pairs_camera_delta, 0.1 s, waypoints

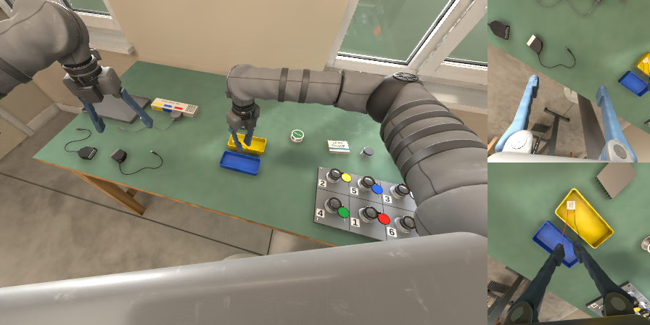R -2 -68 694, 0 55 84, 79 -51 34, 19. L -349 -111 560, 0 54 84, 99 -11 7, 124. Camera 633, 0 -55 -84

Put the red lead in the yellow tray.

R: position x=-10 y=+12 z=+6 rotation rx=+0.0 ry=+0.5 rz=+0.8 | L: position x=+0 y=+0 z=+0
